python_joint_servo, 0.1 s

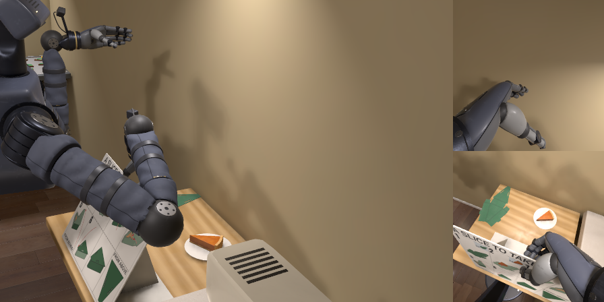R joints 60 46 -64 139 -107 89 -88, 315 -67 249, -50 32 -80, 86 9 -50, 23, tips 15 28 124, 21 66 125, 4 66 125, -12 67 122, -28 69 110. L joints 24 33 53 138 61 -88 74, 416 408 557, 79 -60 -12, -61 -76 -20, 96, tips 15 12 123, 21 -106 124, 4 -106 125, -13 -107 122, -28 -104 102. Torso joints 836. Camera 0 -1330 926, 40 83 -39, 91 -41 6
right.servo_j([1.043, 0.799, -1.110, 2.428, -1.866, 1.553, -1.536])
right.gripper.move(0.023)
right.move_thumb(0.015, 0.028, 0.124)
right.move_index(0.021, 0.066, 0.125)
right.move_middle(0.004, 0.066, 0.125)
right.move_ring(-0.012, 0.067, 0.122)
right.move_little(-0.028, 0.069, 0.110)
left.servo_j([0.413, 0.579, 0.926, 2.409, 1.067, -1.544, 1.292])
left.gripper.move(0.096)
left.move_thumb(0.015, 0.012, 0.123)
left.move_index(0.021, -0.106, 0.124)
left.move_middle(0.004, -0.106, 0.125)
left.move_ring(-0.013, -0.107, 0.122)
left.move_little(-0.028, -0.104, 0.102)
torso.move(0.836)

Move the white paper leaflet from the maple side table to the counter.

right.gripper.move(0.014)
right.move_thumb(0.015, 0.032, 0.124)
right.move_index(0.021, 0.061, 0.125)
right.move_middle(0.004, 0.061, 0.125)
right.move_ring(-0.012, 0.062, 0.122)
right.move_little(-0.028, 0.063, 0.110)
